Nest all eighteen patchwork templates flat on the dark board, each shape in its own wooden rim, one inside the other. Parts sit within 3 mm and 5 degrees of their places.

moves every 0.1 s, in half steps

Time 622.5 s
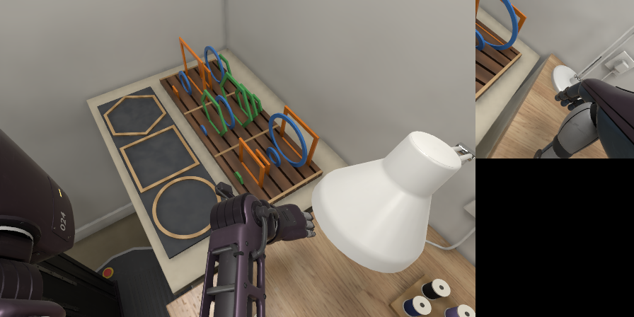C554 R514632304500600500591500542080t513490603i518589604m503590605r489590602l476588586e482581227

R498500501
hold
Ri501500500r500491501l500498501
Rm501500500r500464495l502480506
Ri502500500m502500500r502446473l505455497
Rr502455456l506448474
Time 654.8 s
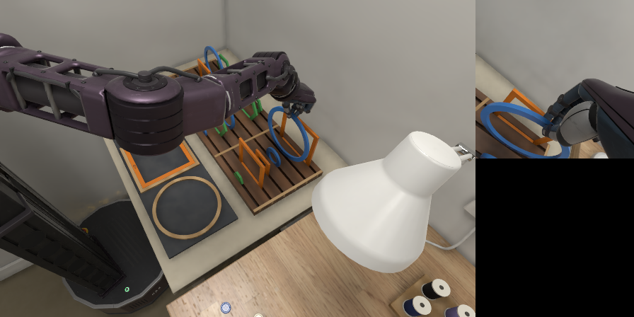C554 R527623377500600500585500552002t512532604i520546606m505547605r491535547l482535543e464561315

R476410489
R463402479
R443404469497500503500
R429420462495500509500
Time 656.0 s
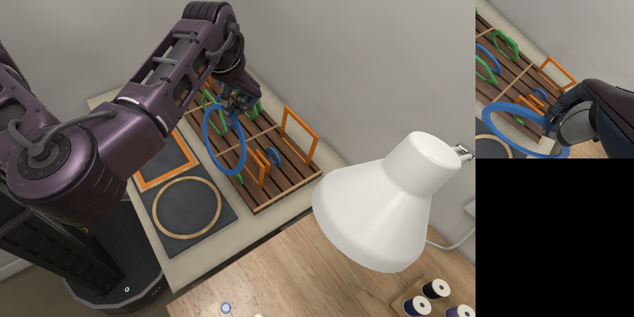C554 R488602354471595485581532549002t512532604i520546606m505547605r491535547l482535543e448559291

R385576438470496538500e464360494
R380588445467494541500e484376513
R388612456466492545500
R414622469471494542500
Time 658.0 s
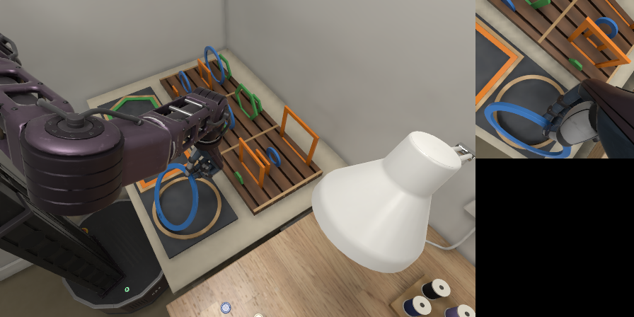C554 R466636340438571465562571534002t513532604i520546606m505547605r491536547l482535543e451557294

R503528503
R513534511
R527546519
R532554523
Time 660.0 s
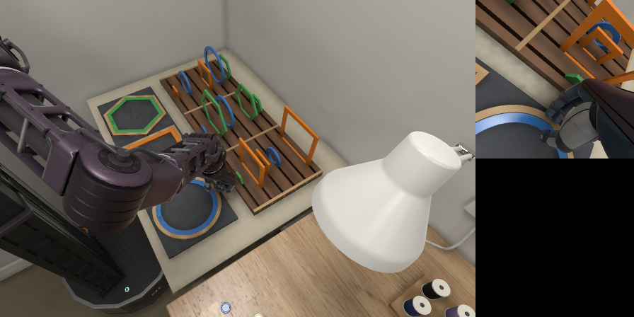C554 R476665346463591480580542542015t513525604i520553605m506554605r492533554l482533548e452574297

R489500496l501500501
R491500496l500500501
Rr500501501l500500501
hold
hold
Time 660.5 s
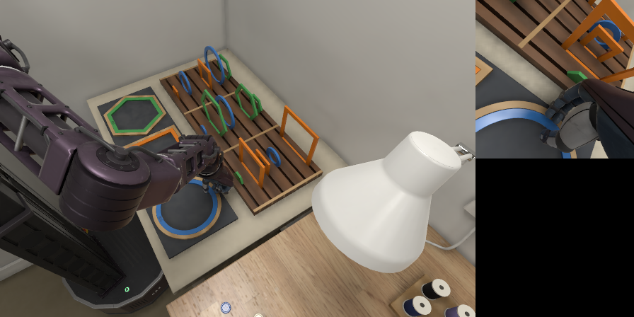C554 R475665346463591480580542542015t513525604i520553605m506554605r492534555l482533550e452573296

R501482513501500496500
R502464529503500493500
R502444550506498490500
R499434568507498488500
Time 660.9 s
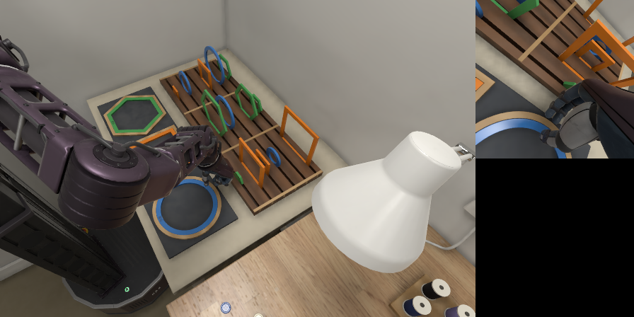C554 R475660351466593482582538543015t513525604i520553605m506554605r492534556l482533550e452571296

R499428581508496484500
R495430584508496484500
R494434586510498485500
R494436588510498485500
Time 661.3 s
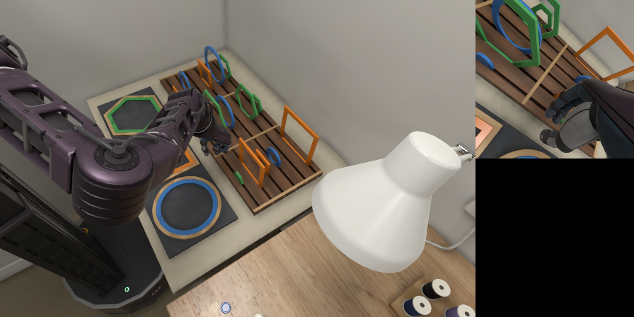C554 R475646367477596487584526547015t513525604i520553605m506554605r492534556l482533550e453574298

R494438588510498485500
R493438590508498486500
R492442591508496486500e523544563
R493446596508496484500e534516573
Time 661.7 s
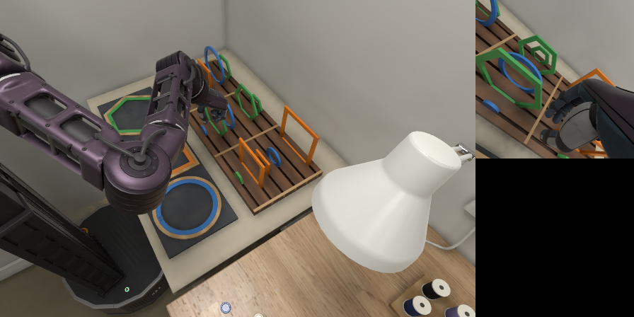C554 R475634385487599493586515550015t513525604i520553605m506554605r492534556l482533550e457585308

R492454598510496485500e542482581
R491464595510498485500e542466581
R494488577508498486500e530472565
R495510552506498490500e516490543
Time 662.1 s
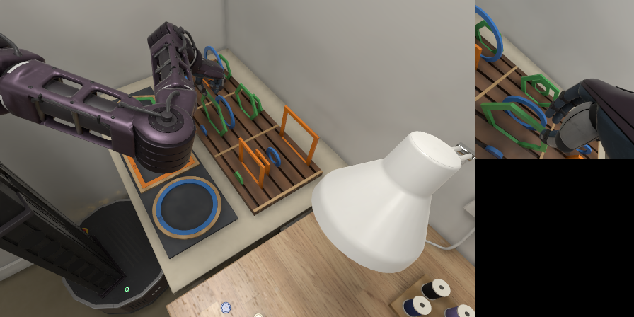C554 R474627403498600498586503552015t513525604i520553605m506554605r492534556l482533550e464581324

R497514525
R497506507
hold
hold
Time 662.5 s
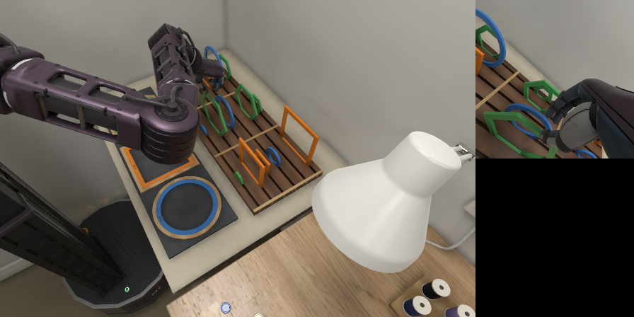C554 R474629406500600500585500552015t513525604i520553605m506554605r492534556l482533550e465582326

hold
hold
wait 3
R496524499e501496498
R497546497501500498500t500504500i500494500m500495500e499502497
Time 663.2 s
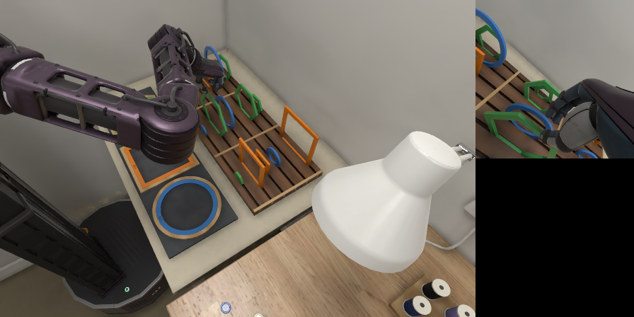C554 R474631406500600500585500552015t513526604i520553605m506554605r492534556l482533550e465581326

R499544497e498506499
R498526499t500504500i500494500m500495500
R497510501t500504500i500494500m500495500
Rt500504500i500494500m500495500
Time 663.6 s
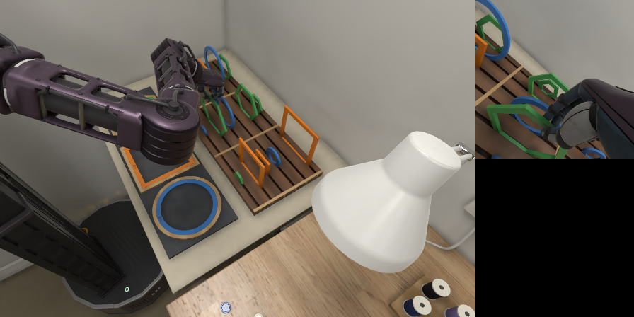C554 R474637405500600500585500552006t513529604i520548606m506549605r492534556l482533550e465583326

Rt500502500i500496500m500495500
Rt500503499i499497498m499499499
R498496499t501508497i499495498m499498498r500500499l500500499
R498488499t501513495i498494497m499497497r500500497l500500498
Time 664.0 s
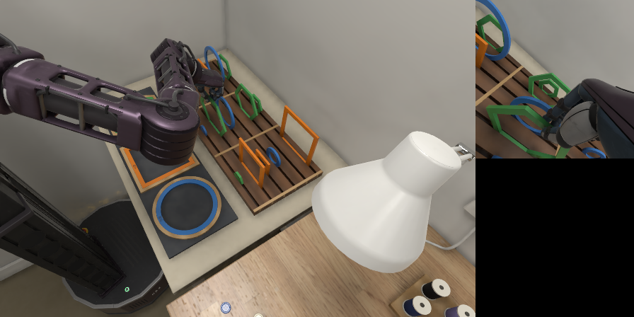C554 R474637405500600500585500552003t512529605i520544606m505545605r492534555l482533550e465583326

R497470501t502515495m500496498l501500498
R497458501l501501498
R497468501t502513496m500497499r500500498l501501498
Ri499496498r500500498
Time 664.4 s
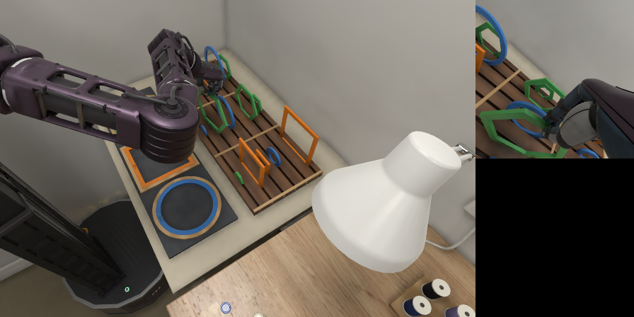C554 R474631405500600500585499552002t512530604i519543606m505545605r492534552l482534547e465580326

hold
Rr500500498l500500498
R497498501
R492484503497500503500
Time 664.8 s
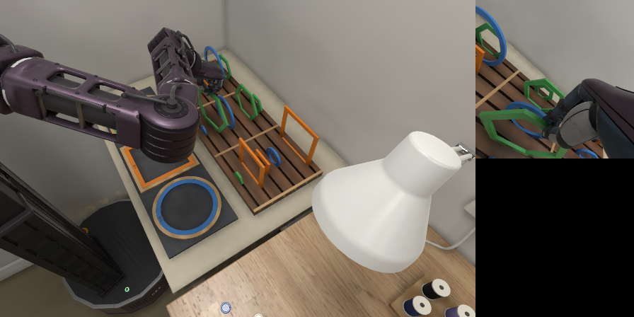C554 R474631405500600500585500552002t512530605i519543606m505545605r492534551l482534546e465580326

R483462506494500510500r500501498l500500498e509466514
R459452518488500519500e519440535
R426460529483500528500e523418563
R402478537479500531500e519422585
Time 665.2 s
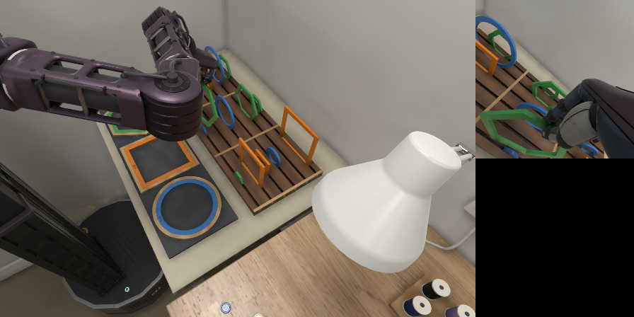C554 R466624408489599494584513552002t512530605i519543606m505545605r492535548l482534543e468571333

R390498539479500533500r500501499l500501499
R388514540479500533500
R389528538479500533500
R391534537479500533500
